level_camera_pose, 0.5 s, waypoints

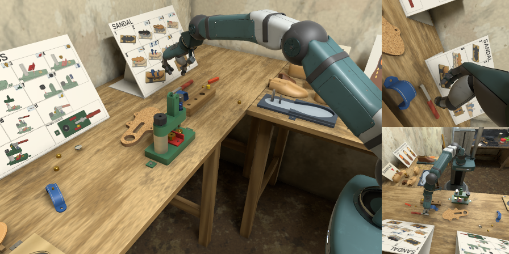R -41 441 1046, 15 91 38, -92 -1 39, 34, tips 15 23 124, 24 72 125, 6 72 125. Base. Camera 554, 2 55 83, 100 -3 0
R490610512515591538408499539034t500500500i500500500m500500500 B500500500

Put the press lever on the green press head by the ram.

R489626520516589542407500537034
